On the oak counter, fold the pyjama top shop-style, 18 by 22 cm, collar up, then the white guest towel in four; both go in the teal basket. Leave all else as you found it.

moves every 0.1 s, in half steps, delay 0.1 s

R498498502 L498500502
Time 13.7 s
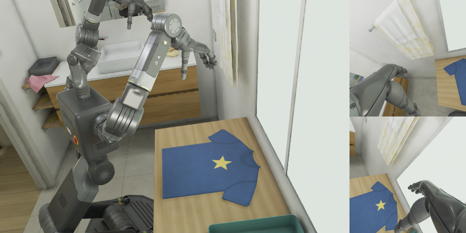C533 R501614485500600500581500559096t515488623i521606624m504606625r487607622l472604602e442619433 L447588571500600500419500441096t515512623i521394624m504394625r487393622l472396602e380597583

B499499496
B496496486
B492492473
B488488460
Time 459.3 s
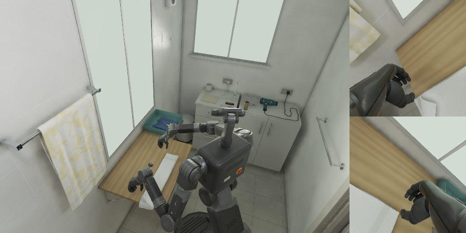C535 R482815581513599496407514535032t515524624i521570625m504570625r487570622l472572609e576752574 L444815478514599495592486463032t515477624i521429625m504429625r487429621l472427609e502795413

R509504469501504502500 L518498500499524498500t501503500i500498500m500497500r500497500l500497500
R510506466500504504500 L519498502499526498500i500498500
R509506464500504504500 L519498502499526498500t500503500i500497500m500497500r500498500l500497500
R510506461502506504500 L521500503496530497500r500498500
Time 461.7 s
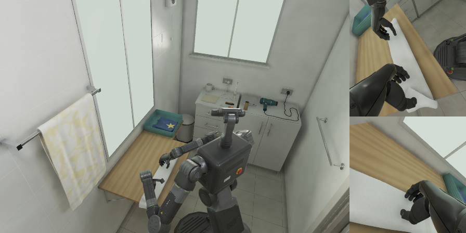C535 R485829542501600499415501552032t515524624i521570625m504570625r487570622l472572609e578770564 L466824477493595468480468408055t515488624i521418625m504418625r487418621l472415609e486779398

R501508493 L511510499498518501500
R502504495 L507506501498510501500
hold
hold
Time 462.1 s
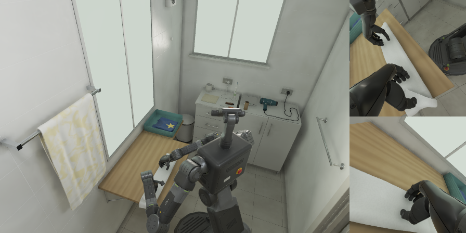C535 R485831541500600500415500553032t515524624i521570625m504570625r487570622l472572609e578771562 L468827477488594468469466411055t515488624i521418625m504418625r487418621l472415609e485779398

hold
hold
R501498502 L503498501
L504498503
R500498504
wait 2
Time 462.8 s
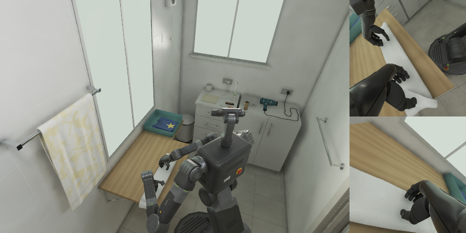C535 R485831541500600500415500553032t515524624i521570625m504570625r487570622l472572609e578771562 L468827477488594468469466412055t515488624i521418625m504418625r487418621l472415609e484779399

hold
R503500501
hold
R502502499
hold
R502502499
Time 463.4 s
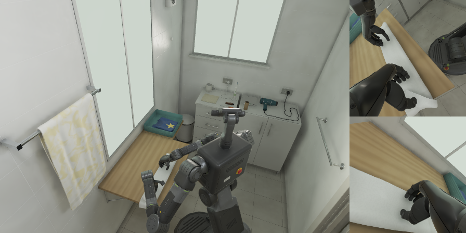C535 R485832541500600500415500553032t515524624i521570625m504570625r487570622l472572609e578771562 L468827477488594468469466411055t515488624i521418625m504418625r487418621l472415609e485779399

hold
R503502501
hold
R501502502
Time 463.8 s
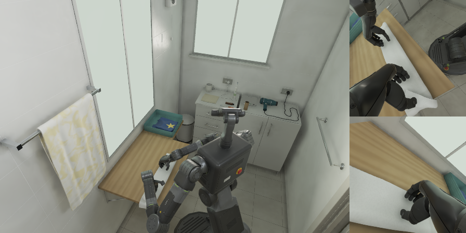C535 R485832541500600500415500553032t515524624i521570625m504570625r487570622l472572609e578772562 L468827477488594468469466412055t515488624i521418625m504418625r487418621l472415609e485779399

hold
hold
R503500501
R503502501
hold
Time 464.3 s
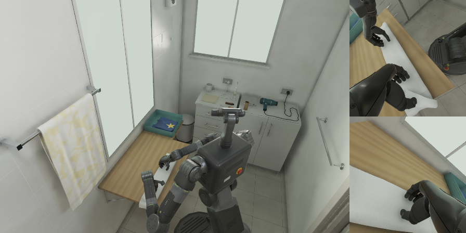C535 R485833541500600500415500553032t515524624i521570625m504570625r487570622l472572609e578772561 L468827477488594468469466412055t515488624i521418625m504418625r487418621l472415609e485779399

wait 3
R502500499
hold
R502502499
R501502502
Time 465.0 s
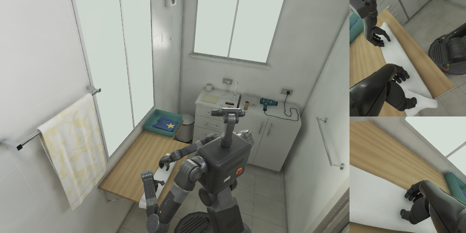C535 R485833541500600500415500553032t515524624i521571625m504570625r487570622l472572609e578772561 L468827477488594468469466412055t515488624i521418625m504418625r487418621l472415609e485779399

R501502502
R503502501
R503502501
hold
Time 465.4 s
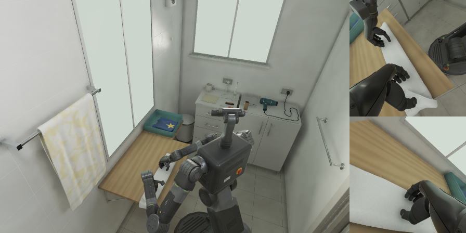C535 R485834541500600500415500553032t515524624i521570625m504570625r487570622l472572609e578772561 L468827477488594468469466411055t515488624i521418625m504418625r487418621l472415609e485779399

hold
hold
R501502502i499499500
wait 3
L500506500500502500500
R503502501 L498512496
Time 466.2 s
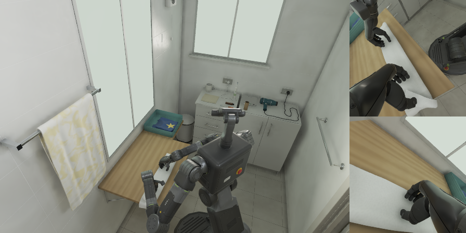C535 R485834541500600500415500553032t515523624i520570625m504570625r487570622l472572609e578772561 L468827477488594468469466412055t515488624i521418625m504418625r487418621l472415609e485779399

Rt501500500i501500500 L499514494499500498500
L498512492
Ri501501500m500500501 L496508493
L495504491
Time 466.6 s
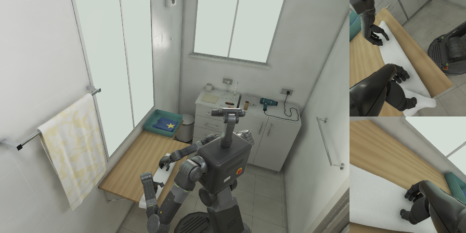C535 R485834541500600500415500553032t515523624i521570625m504570625r487570622l472572609e578772561 L467830475489594468468466412055t515488624i521418625m504418625r487418621l472415609e485779398

L495502487
L495500485
Rm500501500 L493498481
L494498479
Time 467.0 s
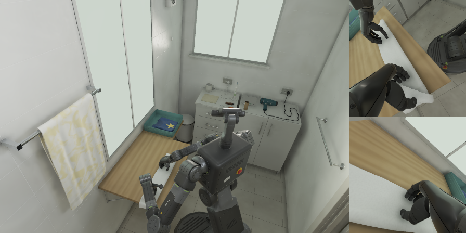C535 R485834541500600500415500553032t515523624i521570625m504570626r487570622l472572609e578772561 L466831472489594468468466412055t515488624i521418625m504418625r487418621l472415609e486777396

Ri499500501 L493498477
L493498477
L490498476
Rt500499501 L492498475
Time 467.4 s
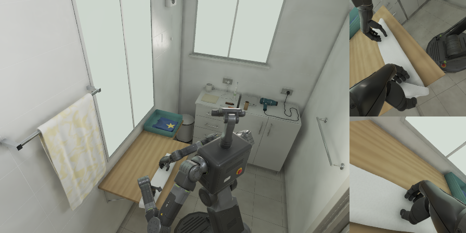C535 R485834541500600500415500553032t515524624i521570626m504570625r487570622l472572609e578772561 L464831467489594468468466412055t515488624i521418625m504418625r487418621l472415609e487774392

L491498473
Ri500501499 L491498473
L489498474
Rt500499500 L490498476
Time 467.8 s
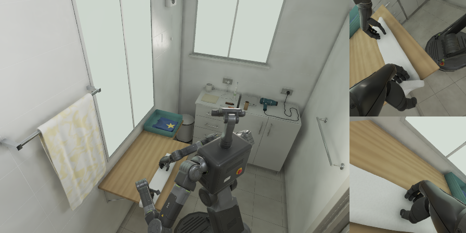C535 R485834541500600500415500553031t515524625i521570625m504570625r487570622l472572609e578772561 L462830462488594468468466412055t515488624i521418625m504418625r487418621l472415609e488771388

L491500478
L491500478500502500500
Ri501500500 L492502479502500499500
L492502479504500498500
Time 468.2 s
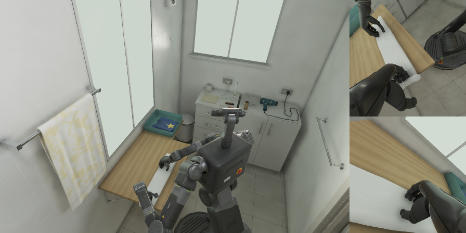C535 R485834541500600500415500553032t515524625i521570625m504570625r487570622l472572609e578772561 L460831457489594468467466412055t515488624i521418625m504418625r487417621l472415609e489769385

L490502480
Rt500499500 L489502479502500499500
L491502478504500500500
Rt500499499 L491500478504500500500
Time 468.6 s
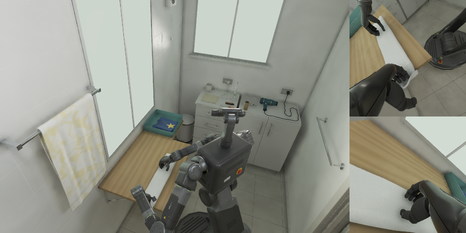C535 R485834541500600500415500553032t515524625i521570625m504570625r487570622l472572609e578772561 L457831452490595470467469411056t515488624i521418625m504418625r487417621l472415609e491767382

Ri500501501 L491498478504500498500
L490498476504500498500
Rt500499500 L490498476505500497500
Ri499500500 L493498477
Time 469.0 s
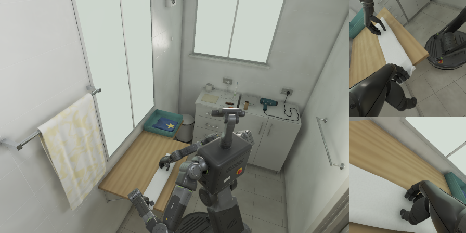C535 R485834541500600500415500553032t515523624i521570626m504570625r487570622l472572609e578772561 L455832447491596474467472410056t515488624i521418625m504418625r487417621l472415609e494766379

L495498487502500499500
hold
L501498502
Rt500499501m501500500 L501498502
Ri500501500
hold
